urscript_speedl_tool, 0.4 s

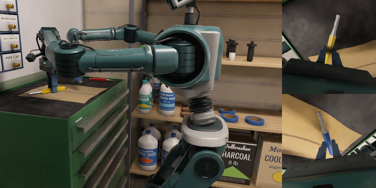R -304 247 1166, 12 97 -22, 90 -1 45, 18. L -344 247 927, 0 100 -1, -71 1 71, 18. Base. Camera 1265, 1 26 96, 100 -3 0

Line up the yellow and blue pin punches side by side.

speedl(in_tool([-0.113, -0.044, 0.033, 0.28, -0.01, 1.00]), a=5) # right
rq_move(252) # right
speedl(in_tool([0.035, 0.043, -0.002, 0.00, 0.00, -1.04]), a=5) # left
rq_move(255) # left
set_base([0.000, 0.000, 0.000])
